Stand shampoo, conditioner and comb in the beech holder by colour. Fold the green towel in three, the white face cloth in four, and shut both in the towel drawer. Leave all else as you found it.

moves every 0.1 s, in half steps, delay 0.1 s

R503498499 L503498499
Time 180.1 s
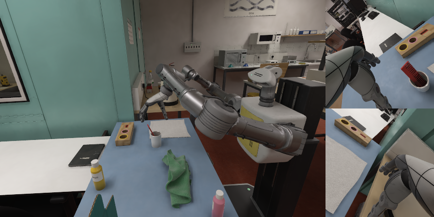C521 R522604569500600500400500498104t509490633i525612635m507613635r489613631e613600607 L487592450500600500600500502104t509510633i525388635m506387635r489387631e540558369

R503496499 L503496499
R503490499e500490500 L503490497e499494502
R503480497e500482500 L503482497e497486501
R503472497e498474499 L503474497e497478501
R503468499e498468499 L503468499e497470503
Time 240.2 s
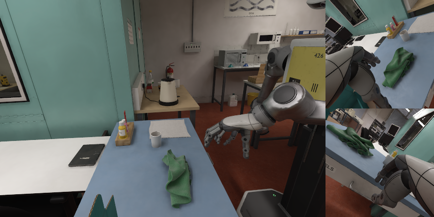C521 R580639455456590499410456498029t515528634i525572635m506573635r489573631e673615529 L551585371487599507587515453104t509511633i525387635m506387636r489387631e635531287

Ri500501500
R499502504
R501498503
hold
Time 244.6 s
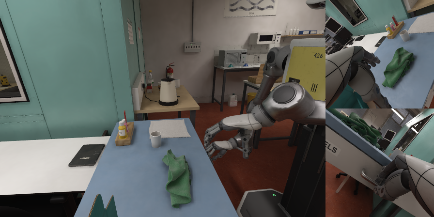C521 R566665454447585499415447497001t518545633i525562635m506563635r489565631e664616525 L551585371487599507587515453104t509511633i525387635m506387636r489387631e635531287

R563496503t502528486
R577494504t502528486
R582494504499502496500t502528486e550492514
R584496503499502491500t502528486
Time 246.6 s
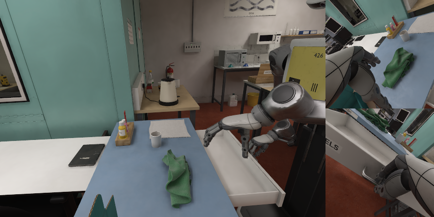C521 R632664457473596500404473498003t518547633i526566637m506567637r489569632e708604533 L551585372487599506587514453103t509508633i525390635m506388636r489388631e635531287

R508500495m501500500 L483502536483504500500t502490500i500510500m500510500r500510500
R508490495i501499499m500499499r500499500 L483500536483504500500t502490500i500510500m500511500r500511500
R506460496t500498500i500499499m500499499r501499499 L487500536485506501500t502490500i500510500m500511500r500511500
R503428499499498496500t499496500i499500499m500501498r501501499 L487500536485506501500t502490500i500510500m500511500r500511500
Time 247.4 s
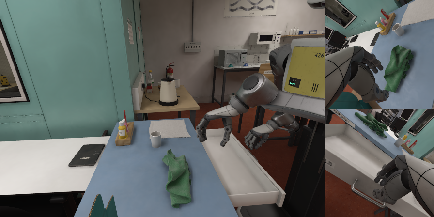C521 R628647457480598499402480495019t516536633i526571636m506572636r489576631e709603534 L543587386487598483583502445050t513482634i525416636m506415636r489415631e613536300

R403478527500490494500r500497500e410524519 L485502537485506501500t500498500i500506500m500505500r500505500
R401478526502490494500r500497500e401520522 L486502538483506500500t500498500i500504500m500504500r500504500
R401476526502490494500r500497500e396512522 L486502538483504500500t500501500i500501500m501500500
R401476526500490494500t500499500r500497500e396504524 L485500537485504501500t500494499i499502499m500502499
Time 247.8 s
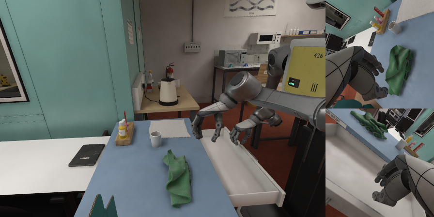C521 R607643463486599499402485488022t516532634i525570635m506570635r489573631e691608538 L539588394485595471581495442038t514477634i525424636m506423635r489423631e602537310

R404474529500490494500r500497500e397494531 L486502540482506502500t500499500i500501500m500501500
R409470533501490496500e402484537 L483504541482506502500t500499500i500501500m499500500
R417462540501488498500e411470546 L483508541482506502500t500494499i500504499m500502500
R425456547500488500500e422458557 L485510541480506501500t500499500i500499500m500501500
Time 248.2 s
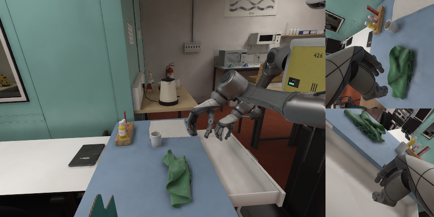C521 R588638469490599498402490481022t515532634i525570635m506570635r489570631e668607545 L536589401483591461579489440035t514475634i525425635m506424635r489424631e593536321

R435448555500486500500 L486512540481504500500i500499500
R442442562499484502500 L485514537483504500500
R445438563499482504500 L485516537484506503500m500499500
R445438563499482504500 L485518535482506502500
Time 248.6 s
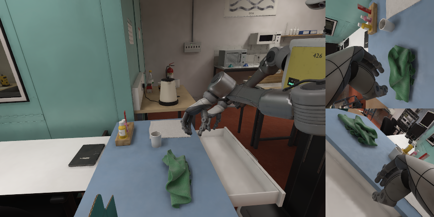C521 R571626482490599497406490468023t515532634i525570635m506570635r489570631e654595560 L531592410481583448577479439033t515474634i525425635m506425635r489424631e585537335

R445438563499484502500 L484520532483506500500
R447438564499484502500 L485524531485506501500
R447436564499482502500 L485526531485506501500e481502557
R447438564499482502500 L487530531485504501500
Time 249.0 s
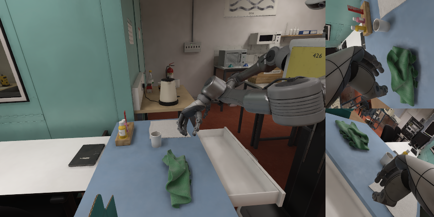C521 R559613497490599495411488456023t515532634i525570635m506570635r489570631e646574575 L527598418479576438574471439033t515474634i525425635m506424635r489424631e580538347

R447436564499482504500 L486534533482506502500
R447434564499482504500 L483536534482506502500
R449430560497480501500 L481538536482506502500
R452426555497478501500 L481540536480506501500
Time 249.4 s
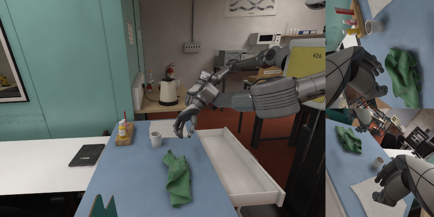C521 R547599511489599493419487443023t515532634i525570635m506570635r489570631e642549584 L523605425476566429572463442033t515474634i525425635m506424635r489424631e577540361

R455420548497476503500 L483540536480508501500
R459416543497476503500 L483540536480508501500
R462414540499474502500 L483540534483508500500
R466416535497472501500 L483540536483506500500
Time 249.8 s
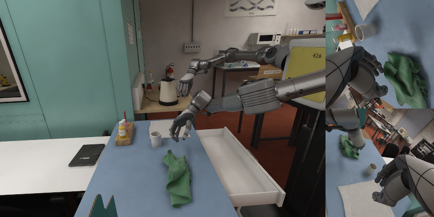C521 R536581522488599489431484430023t515532634i525570635m506570635r489570631e637528586 L518614433472554420570454445033t515474634i525425635m506424635r489424631e577545379

R481446517497482501500 L483540536480506501500
R497482503 L483540536480508501500
L483540534482508502500
L484538532484508503500
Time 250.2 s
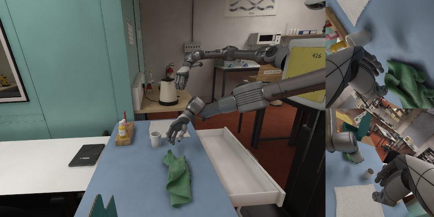C521 R532572526489598486439482423023t515532634i525570635m506570635r489570631e634525585 L513623441469541414567446450033t515474634i525425635m506424635r489424631e581551397

L491522520489506500500
hold
hold
hold
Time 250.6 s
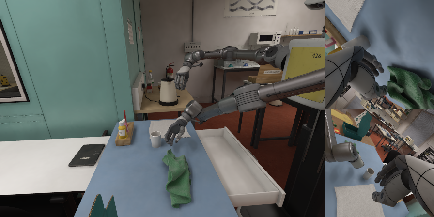C521 R533572526489598486439482423023t515532634i525570635m506570635r489570631e634525585 L511627445467535412566442452033t515474634i525425635m506424635r489424631e587557410

hold
L505498498
R506498496
hold
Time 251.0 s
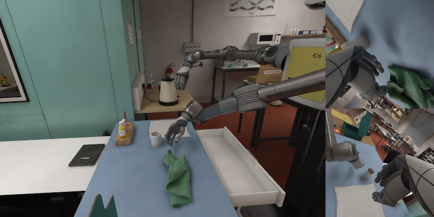C521 R533572526489598486439483423023t515532634i525570635m506570635r489570631e634525585 L511627445466535413566443451033t515474634i525425635m506424635r489424631e587557409

hold
hold
L493508468501500503500
L481518442e491504467
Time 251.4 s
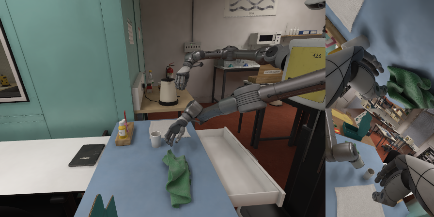C521 R533572525489598487439483423023t515532634i525570635m506570635r489570631e634525585 L511627445466535413566443451033t515474634i525425635m506424635r489424631e587557409

L479522435
L484518445
L491508467
hold
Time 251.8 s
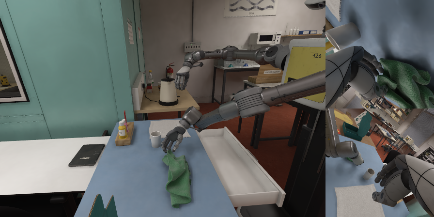C521 R533572525489598487439483423023t515532634i525570635m506570635r489570631e634525585 L506632432466535413567444451033t515474634i525425635m506424635r489424631e584558401

L505498498
hold
L503498497t500499500i500501500m500501500r500502500
Lt501496500i500504500m500505500r500505500
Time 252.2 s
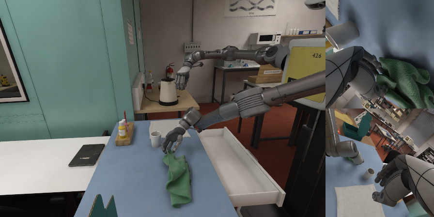C521 R533572526489598486439482423023t515532634i525570635m506570635r489570631e634525585 L506632432466535413567444451033t515474634i525425635m506424635r489424631e584558400

Lr500505500
Li500504500m500505500r500505500
Lt500497500i500504500m500505500r500505500
Li500504500m500505500r500505500
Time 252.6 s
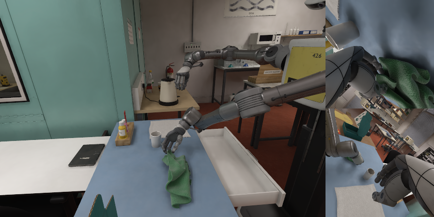C521 R533572525489598486439483423023t515532634i525570635m506570635r489570631e634525585 L506632432466535413567444451024t515470634i525429635m506430635r489430632e584558400

Lt500497500i500504500m500505500r500506500
Lt500497500i500504500m500505500r500506500
Lt501497500i500504500m500505500r500506500
Lt501497500i500504500m500505500r500506500
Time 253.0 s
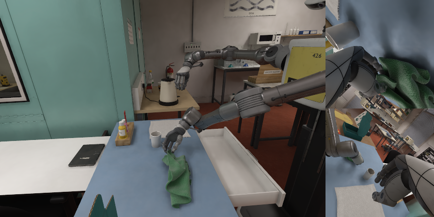C521 R533572525489598487439483423023t515532634i525570635m506570635r489570631e634525585 L506632432466535413567444451015t516467634i525434635m506436635r489437632e584558400

Lt501496500i500504500m500505500r500506500
Li500504500m500505500r500506500
Lt501496500i500505500m500505500r500506500
Lt501496500i500505500m500505500r500505500
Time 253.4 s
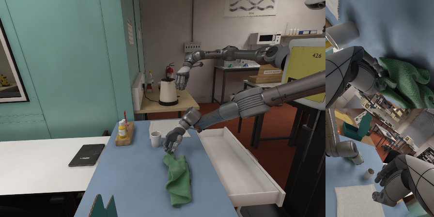C521 R533572525489598487439483423023t515532634i525570635m506570635r489570631e634525585 L506632432466535413567444451006t516463634i525439635m506442635r489445632e584558400

Li500505500m500505500
Lt501496501i500505500m500505500
Lt501495500i500505499
Lt501493500i500505499
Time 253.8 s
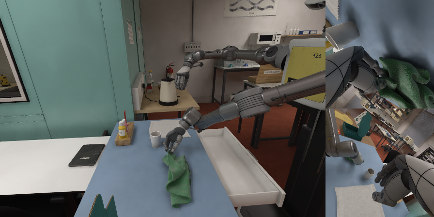C521 R533572525489598487439483423023t515532634i525570635m506570635r489570631e634525585 L506632432466535413567444451000t517461635i525444636m506446636r489448632e584558400

Lt501495499i499502499
Lt502482494i497509497m499507496
Lt504469487i495516493m499511494
Lt505461481i495520490m499513492
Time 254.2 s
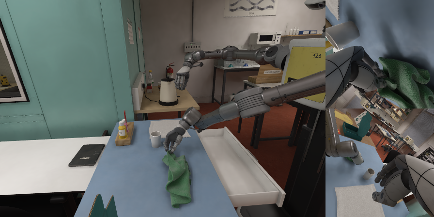C521 R533572525489598487439483423023t515532634i525570635m506570635r489570631e634525585 L506632432466535413567444451000t517460636i524446636m506447637r489449632e584558400

Lt505462482
Lt505462482
Lt505463482
Lt505463482
Lt505464482
R502496494t500497500i500502500m500502500r500503500 L503492497503500499500t505464482
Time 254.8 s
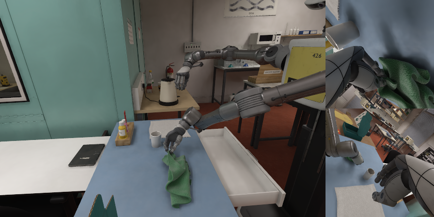C521 R533572525489598487439483423023t515532634i525570635m506570635r489570631e634525585 L506632432466535413567444451000t517458635i525446636m506446636r489449632e584558400

R502496482497500497500t499496500i500503500m500503500r500504500 L503462491509504493500t505464482
R503498469493502491500m500503500 L502428484516510486500t505464482
R503498463493502491500 L502408477521510484500t505464482e462420416
R503498463493502491500 L504404478523510483500t505464482
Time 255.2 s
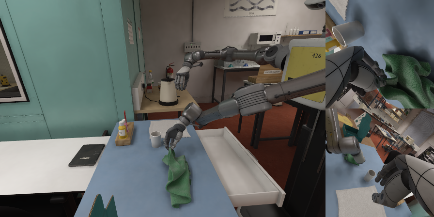C521 R533572522492598484438482424029t515528634i525573635m506573635r489574631e632526585 L506625431465542417562443445000t517458635i525446635m506446636r489449632e580551390

R505498463493502491500 L507402481523510483500t505464482
R504498465491502490500 L511402483521512482500t505464482
R504496465491502490500 L512400483521512482500t505464482
R503498463493502491500 L513396481522510480500t505464482e502434435
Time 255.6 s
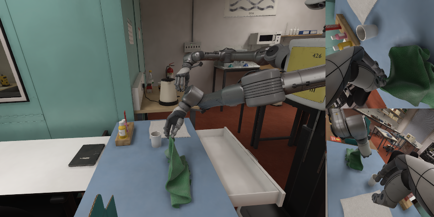C521 R533572514499597478435482426029t515528634i525573635m507574635r489574631e628529583 L507605427464560429549447431000t517458635i525447635m506446636r489449632e575534371

R503498463493502491500 L516396480525510479500t505464482e505436440
R503498463493502491500 L516394480524512481500t505464482e508440441
R504498465493502491500e486510493 L518394481524512481500t505464482e512444449
R504498465492502493500e481516489 L517394483525512479500t505464482
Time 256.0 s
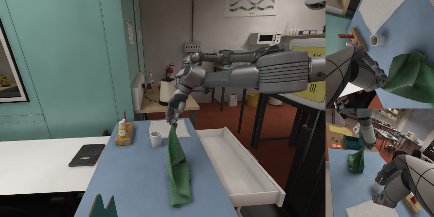C521 R534572507505596473433483427029t515528634i525573635m507574635r489574631e624532581 L510586425467574442536453420000t517458635i525447635m506446636r489449632e576520356

R503498463491502490500 L515394482525512479500t505464482
R502498465491502490500 L516396480524512481500t505464482
R502500465493502491500 L516394480524512481500t505464482
R505500463493502491500 L516394480525512479500t505464482
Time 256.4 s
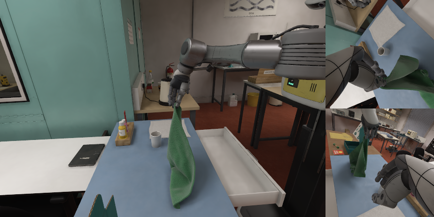C521 R534572499511593466431483430029t515528634i525573635m507574635r489574631e620534579 L513565422474587459522464409000t517458635i525447635m506446636r489449632e580510345

R505498463493502491500 L516396480525512479500t505464482
R505496463493502491500 L516396480524514481500t505464482
R502498465492502493500 L516396480524514481500t505464482e506468502
R503500463490502492500 L516396480525512479500t505464482e502464511
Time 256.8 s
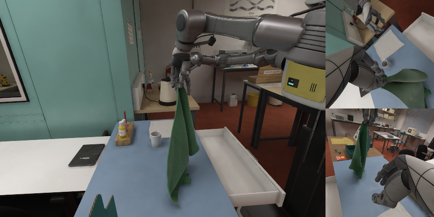C521 R534572490518590460428484432029t515528634i525573635m507574635r489574631e616537576 L517540418485597480507481402000t517458635i525446635m506446636r489449632e582503341

R505498463491502490500 L516396480525512479500t505464482
R503498467493502491500 L515404482522512480500t505464482
R503498480 L510440489515508488500t505464482
L506478496t505464482
